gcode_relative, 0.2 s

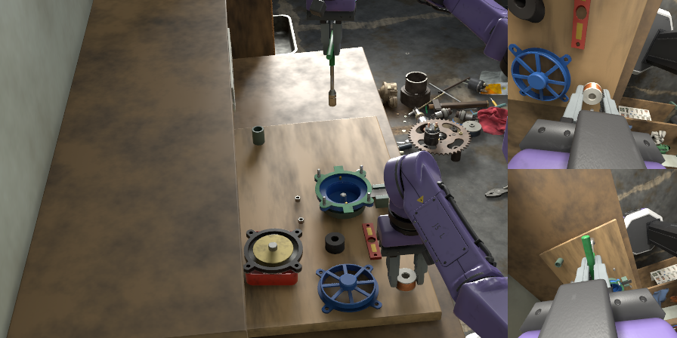R 452 -339 215, 0 0 -100, -99 17 0, 11. L 363 155 50, 0 0 -100, -100 -7 0, 34. Base. Camera 538 1027 982, 6 -78 -62, -100 -1 -7

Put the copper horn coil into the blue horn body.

T1 G91 G1 X0.0 Y0.0 Z0.0 A0.0 B0.0 C0.0 S0.0
T2 G91 G1 X8.9 Y-22.0 Z17.5 A0.0 B0.0 C0.0 S23.7
